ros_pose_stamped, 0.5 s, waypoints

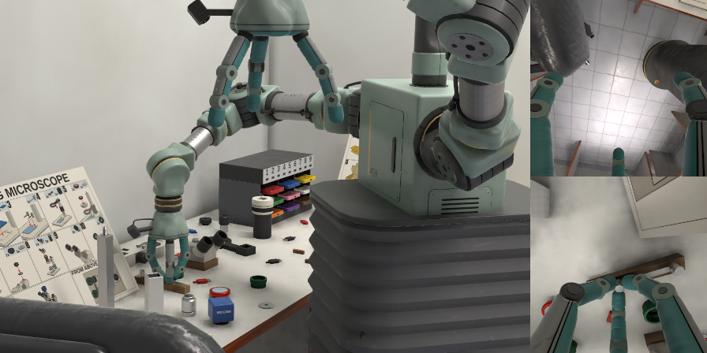R 447 -377 34, 0 0 -100, -6 -100 0, 10, tips 0 -12 147, 11 7 147, -12 7 147. L 426 420 506, -1 0 -100, 0 -100 0, 142, tips 0 82 147, 71 -41 147, -71 -41 147. Base. Camera 672 1397 638, -24 -95 -21, -97 24 2
right_pose: {position: {x: 0.4467, y: -0.3773, z: 0.0335}, orientation: {x: -1.000, y: 0.028, z: -0.001, w: 0.001}}
right_gripper: {position: 0.0101}
right_thumb: {thumb_x: 0.0000, thumb_y: -0.0119, thumb_z: 0.1471}
right_index: {index_x: 0.0114, index_y: 0.0069, index_z: 0.1473}
right_middle: {middle_x: -0.0121, middle_y: 0.0070, middle_z: 0.1471}
left_pose: {position: {x: 0.4259, y: 0.4200, z: 0.5059}, orientation: {x: -1.000, y: 0.000, z: 0.005, w: 0.001}}
left_gripper: {position: 0.1421}
left_thumb: {thumb_x: 0.0000, thumb_y: 0.0820, thumb_z: 0.1466}
left_index: {index_x: 0.0711, index_y: -0.0411, index_z: 0.1465}
left_middle: {middle_x: -0.0711, middle_y: -0.0410, middle_z: 0.1465}
base: {forward: 0.0000, left: 0.0000, turn_left: 0.000}

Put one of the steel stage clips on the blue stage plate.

right_pose: {position: {x: 0.4463, y: -0.3793, z: 0.0475}, orientation: {x: -1.000, y: 0.028, z: -0.001, w: 0.001}}
right_gripper: {position: 0.0000}
right_thumb: {thumb_x: 0.0000, thumb_y: -0.0009, thumb_z: 0.1417}
right_index: {index_x: -0.0007, index_y: -0.0003, index_z: 0.1391}
right_middle: {middle_x: -0.0009, middle_y: 0.0009, middle_z: 0.1400}
left_pose: {position: {x: 0.4260, y: 0.4198, z: 0.5059}, orientation: {x: -1.000, y: 0.000, z: 0.001, w: 0.000}}
base: {forward: 0.0000, left: 0.0002, turn_left: 0.001}
